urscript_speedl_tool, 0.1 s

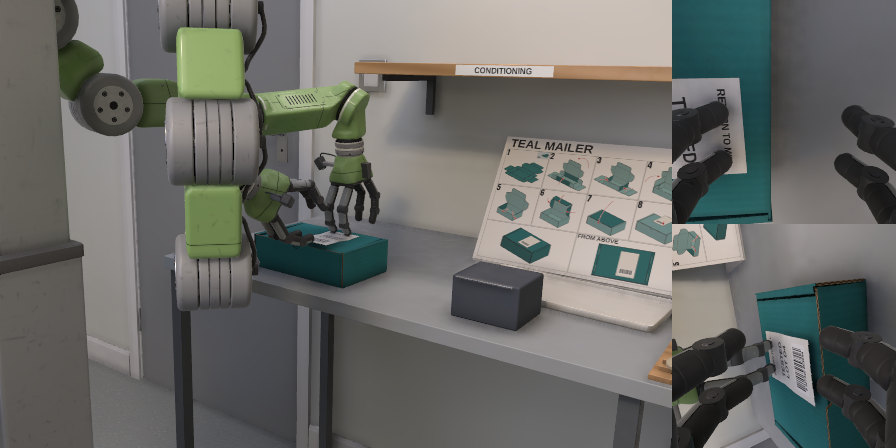R -45 277 1255, 66 50 56, -38 86 -33, 46, tips 18 -32 147, 18 31 146, -18 30 147, -18 -30 147. L 43 320 1435, 7 99 10, 61 -12 78, 72, tips 18 44 147, 18 -44 147, -18 -44 147, -18 44 147. Base. Camera 1211, 0 22 98, 100 -2 0

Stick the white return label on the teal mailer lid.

speedl(in_tool([0.163, -0.041, 0.004, 0.00, 0.00, 0.00]), a=5) # right
rq_move(100) # right
set_thumb([0.000, -0.033, 0.000]) # right
set_index([0.000, 0.030, 0.001]) # right
set_middle([0.000, 0.037, 0.001]) # right
set_ring([0.000, -0.036, 0.001]) # right
speedl(in_tool([-0.003, -0.064, -0.030, 0.00, 0.00, 0.00]), a=5) # left
rq_move(113) # left
set_thumb([0.000, 0.000, 0.000]) # left
set_index([0.000, 0.000, 0.000]) # left
set_middle([0.000, 0.000, 0.000]) # left
set_ring([0.000, 0.000, 0.000]) # left
set_base([0.000, 0.000, 0.00])
